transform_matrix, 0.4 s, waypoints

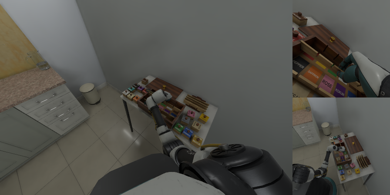R 513 -349 79, 8 -10 -99, 55 -82 13, 0, tips 15 38 124, 21 53 125, 6 52 124, -10 40 60, -20 35 59. Base. Camera 66 -31 699, 63 -23 -74, -35 -94 0
matrix: 0.829 0.553 0.084 0.513 0.559 -0.823 -0.100 -0.349 0.014 0.130 -0.991 0.079; gripper: 0.000; thumb: 0.015 0.038 0.124; index: 0.021 0.053 0.125; middle: 0.006 0.052 0.124; ring: -0.010 0.040 0.060; little: -0.020 0.035 0.059
base: 0.000 0.000 0.000

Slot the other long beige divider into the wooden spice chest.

matrix: 0.829 0.556 0.053 0.515 0.559 -0.826 -0.069 -0.349 0.006 0.087 -0.996 0.072; thumb: 0.019 0.072 0.107; index: 0.020 0.036 0.116; middle: 0.005 0.037 0.114; little: -0.019 0.035 0.059
